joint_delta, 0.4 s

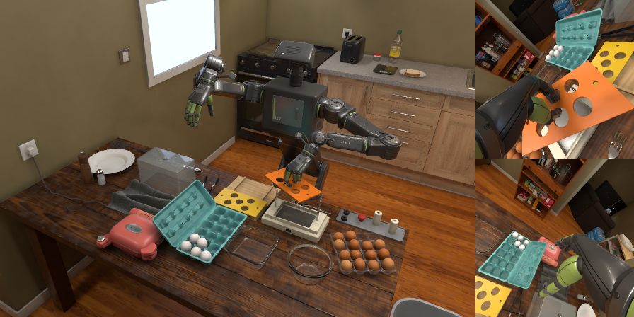R joints 109 27 -65 73 -111 100 -139, 580 -157 1261, 0 0 -100, 100 0 0, 96, tips 15 -12 123, 21 106 124, 4 106 125, -13 107 122, -28 104 102. L joints 70 66 -72 135 57 -67 47, 409 181 971, 3 -2 -100, -91 41 -4, 13, tips 13 -34 124, 23 -61 125, 6 -63 125, -10 -43 56, -22 -42 51. Torso joints 423. Base. Camera 1690 672 1910, -73 -44 -52, -52 86 1

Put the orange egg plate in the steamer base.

L490490507503423399662487t501482494i499508498m499508497r499500501l500500500
